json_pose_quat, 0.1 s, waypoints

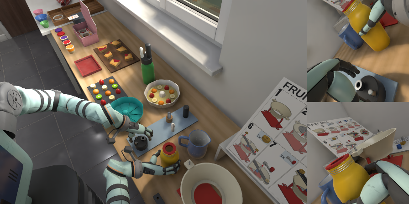R 486 126 896, 79 57 -25, 58 -81 0, 61, tips 13 4 104, 17 77 105, 4 78 105. L 389 249 856, 0 0 -100, -100 8 0, 68, tips 13 0 105, 18 -79 105, 3 -81 105. Base. Camera 407 -190 1594, 8 65 -76, 98 -21 -7
{"right": {"position": [0.486, 0.126, 0.896], "rotation": [0.189, -0.751, -0.242, -0.584], "gripper": 0.061, "thumb": [0.013, 0.004, 0.104], "index": [0.017, 0.077, 0.105], "middle": [0.004, 0.078, 0.105]}, "left": {"position": [0.389, 0.249, 0.856], "rotation": [0.001, -0.678, 0.735, -0.002], "gripper": 0.068, "thumb": [0.013, 0.000, 0.105], "index": [0.018, -0.079, 0.105], "middle": [0.003, -0.081, 0.105]}, "base": [0.000, 0.000, 0.000]}

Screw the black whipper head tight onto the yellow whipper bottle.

{"right": {"rotation": [0.189, -0.752, -0.241, -0.583], "gripper": 0.047, "thumb": [0.015, 0.046, 0.094], "index": [0.016, 0.048, 0.102], "middle": [0.003, 0.061, 0.103]}, "left": {"position": [0.389, 0.250, 0.842], "rotation": [-0.001, -0.675, 0.738, 0.001], "gripper": 0.064, "thumb": [0.013, 0.000, 0.106], "index": [0.018, -0.079, 0.106], "middle": [0.004, -0.081, 0.105]}, "base": [0.000, 0.000, -0.001]}
